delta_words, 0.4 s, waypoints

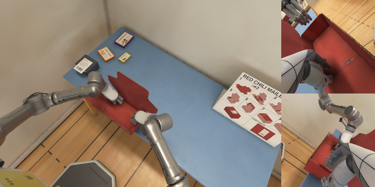R 25 917 267, 0 100 0, -81 0 59, 29, tips 15 28 134, 25 73 135, 7 73 135, -11 74 131. L -156 1003 462, -7 96 26, -84 -20 50, 14, tips 19 -52 130, 26 -67 136, 8 -98 133, -11 -102 131. Base. Camera 1828, 3 89 45, 100 -3 0

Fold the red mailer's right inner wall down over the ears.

R right 1 down 2 away 2 tipaway 0 open 1t500500500i500500499m500500500r500499500 L left 2 down 12 away 1 tipaway 1 tipleft 2 close 14t504484491i498509498m499496502r500500500 B500500500
